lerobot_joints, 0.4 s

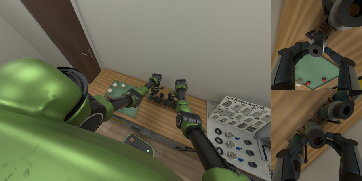R joints -16 40 41 -18 -100 -44, 659 -66 186, 12 22 -97, 49 84 25, 47, tips 0 -32 144, 12 31 146, -12 32 146. L joints -7 35 45 20 -101 45, 632 131 153, 14 11 -98, -78 -59 -18, 38, tips 0 28 145, 12 -27 146, -12 -27 147. Torso joints 828. Base. Head 31 58. Camera 96 36 1020, 46 27 -85, 51 -86 0
{"right_j1.pos": -15.9, "right_j2.pos": 40.4, "right_j3.pos": 41.3, "right_j4.pos": -17.5, "right_j5.pos": -100.2, "right_j6.pos": -44.1, "right_grip.pos": 37, "right_thumb_x.pos": 0.0, "right_thumb_y.pos": -31.9, "right_thumb_z.pos": 144.3, "right_index_x.pos": 11.5, "right_index_y.pos": 31.4, "right_index_z.pos": 146.3, "right_middle_x.pos": -11.5, "right_middle_y.pos": 32.0, "right_middle_z.pos": 146.4, "left_j1.pos": -7.4, "left_j2.pos": 35.1, "left_j3.pos": 44.7, "left_j4.pos": 20.3, "left_j5.pos": -101.1, "left_j6.pos": 44.7, "left_grip.pos": 30, "left_thumb_x.pos": 0.0, "left_thumb_y.pos": 27.9, "left_thumb_z.pos": 144.9, "left_index_x.pos": 11.5, "left_index_y.pos": -27.1, "left_index_z.pos": 146.3, "left_middle_x.pos": -11.5, "left_middle_y.pos": -27.2, "left_middle_z.pos": 146.5, "t1.pos": 828.4, "forward.pos": 0.0, "left.pos": 0.0, "turn_left.pos": 0.0, "pan.pos": 30.5, "tilt.pos": 57.6}

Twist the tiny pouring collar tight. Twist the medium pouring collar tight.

{"right_j1.pos": -16.5, "right_j2.pos": 37.3, "right_j3.pos": 46.9, "right_j4.pos": -26.0, "right_j5.pos": -79.9, "right_j6.pos": -97.2, "right_grip.pos": 39, "right_thumb_x.pos": 0.0, "right_thumb_y.pos": -33.5, "right_thumb_z.pos": 145.3, "right_index_x.pos": 11.5, "right_index_y.pos": 32.0, "right_index_z.pos": 146.3, "right_middle_x.pos": -11.5, "right_middle_y.pos": 32.6, "right_middle_z.pos": 146.4, "left_j1.pos": -6.3, "left_j2.pos": 28.2, "left_j3.pos": 56.3, "left_j4.pos": 29.6, "left_j5.pos": -77.8, "left_j6.pos": 99.6, "left_grip.pos": 30, "left_thumb_x.pos": 0.0, "left_thumb_y.pos": 27.7, "left_thumb_z.pos": 144.8, "left_index_x.pos": 11.5, "left_index_y.pos": -26.9, "left_index_z.pos": 146.2, "left_middle_x.pos": -11.5, "left_middle_y.pos": -26.9, "left_middle_z.pos": 146.5, "t1.pos": 828.4, "forward.pos": 0.0, "left.pos": 0.1, "turn_left.pos": 0.0, "pan.pos": 30.4, "tilt.pos": 57.6}
